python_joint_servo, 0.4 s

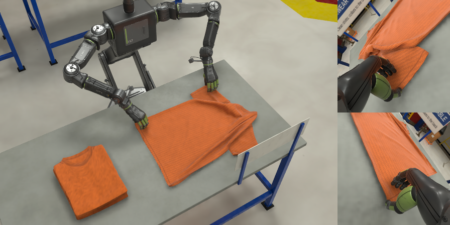R joints 83 55 -98 95 79 -40 8, 544 -226 21, 0 0 -100, 82 58 0, 43, tips 15 18 124, 21 76 125, 4 76 125, -13 76 122, -28 78 110. L joints 99 62 -120 109 -124 39 -129, 506 268 19, 0 0 -100, -97 25 0, 42, tips 15 -18 124, 21 -76 125, 4 -76 125, -13 -76 121, -28 -78 110. Torso joints 354. Base. Camera 1802 -744 1721, -56 32 -77, 50 86 -1
right.servo_j([1.447, 0.966, -1.708, 1.657, 1.387, -0.691, 0.142])
right.gripper.move(0.043)
right.move_thumb(0.015, 0.018, 0.124)
right.move_index(0.021, 0.076, 0.125)
right.move_middle(0.004, 0.076, 0.125)
right.move_ring(-0.013, 0.076, 0.122)
right.move_little(-0.028, 0.078, 0.110)
left.servo_j([1.728, 1.076, -2.101, 1.895, -2.164, 0.677, -2.248])
left.gripper.move(0.042)
left.move_thumb(0.015, -0.018, 0.124)
left.move_index(0.021, -0.076, 0.125)
left.move_middle(0.004, -0.076, 0.125)
left.move_ring(-0.013, -0.076, 0.121)
left.move_little(-0.028, -0.078, 0.110)
torso.move(0.354)
base.move(0.000, 0.000, 0.000)

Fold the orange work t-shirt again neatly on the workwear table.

right.servo_j([1.434, 0.960, -1.709, 1.646, 1.381, -0.679, 0.140])
right.move_ring(-0.013, 0.077, 0.122)
left.servo_j([1.715, 1.069, -2.104, 1.881, -2.162, 0.656, -2.263])
left.move_thumb(0.015, -0.018, 0.125)
left.move_index(0.021, -0.075, 0.125)
left.move_middle(0.004, -0.076, 0.126)
